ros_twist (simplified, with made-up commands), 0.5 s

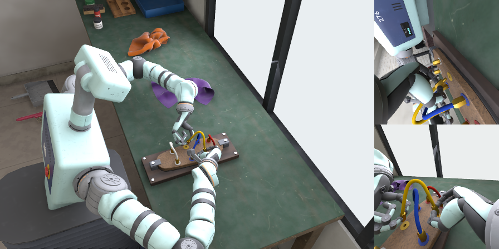R 507 -105 69, -12 80 -59, 99 15 0, 3, tips 15 27 91, 16 48 91, 6 37 53. L 465 -57 72, 23 -80 -56, 96 27 0, 2, tips 16 -27 91, 16 -46 92, 5 -38 53. Base. Camera 149 -820 1084, 25 62 -74, 93 -38 0

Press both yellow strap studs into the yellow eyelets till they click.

right_twist: {linear: {x: 0.005, y: 0.003, z: -0.025}, angular: {x: 0.00, y: 0.00, z: 0.00}}
right_gripper: {position: 0.000}
right_thumb: {thumb_x: 0.000, thumb_y: 0.000, thumb_z: 0.000}
right_index: {index_x: 0.000, index_y: 0.000, index_z: 0.000}
right_middle: {middle_x: 0.000, middle_y: 0.000, middle_z: 0.000}
left_twist: {linear: {x: -0.004, y: -0.011, z: -0.019}, angular: {x: 0.00, y: 0.00, z: 0.00}}
left_gripper: {position: 0.000}
left_thumb: {thumb_x: 0.000, thumb_y: 0.000, thumb_z: 0.000}
left_index: {index_x: 0.000, index_y: 0.000, index_z: 0.000}
left_middle: {middle_x: 0.000, middle_y: 0.000, middle_z: 0.000}
cmd_vel: {linear: {x: 0.000, y: 0.000}, angular: {z: 0.000}}
